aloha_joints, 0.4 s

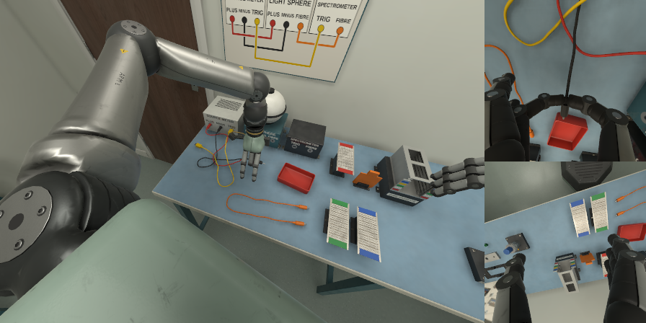R joints -36 141 51 107 -79 38 58, 496 -260 1170, 0 0 -100, 0 100 0, 126, tips 0 -75 145, 23 74 147, 0 74 147, -23 74 147. L joints 106 42 -122 101 -65 12 -18, 520 247 916, -5 -7 -100, 97 25 -7, 1, tips 0 12 129, 23 -83 142, 0 -7 130, -23 -83 142. Torso joints 756. Base. Head 33 51. Camera 119 42 1477, 52 34 -78, 55 -84 0
[1.855, 0.741, -2.137, 1.764, -1.133, 0.213, -0.317, 0.01, 0.000, 0.012, 0.129, 0.023, -0.083, 0.142, 0.000, -0.007, 0.130, -0.023, -0.083, 0.142, -0.628, 2.461, 0.894, 1.865, -1.373, 0.655, 1.004, 1.00, 0.000, -0.075, 0.145, 0.023, 0.074, 0.147, 0.000, 0.074, 0.147, -0.023, 0.074, 0.147, 0.756, 0.000, 0.000, 0.000, 0.577, 0.893]

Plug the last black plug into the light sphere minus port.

[1.860, 0.784, -2.030, 1.721, -1.236, 0.217, 0.224, 0.00, 0.000, 0.005, 0.125, 0.023, -0.078, 0.145, 0.000, 0.005, 0.123, -0.023, -0.078, 0.145, -0.628, 2.462, 0.894, 1.864, -1.373, 0.655, 1.003, 1.00, 0.000, -0.075, 0.145, 0.023, 0.074, 0.147, 0.000, 0.074, 0.147, -0.023, 0.074, 0.147, 0.756, 0.000, 0.000, 0.000, 0.577, 0.893]
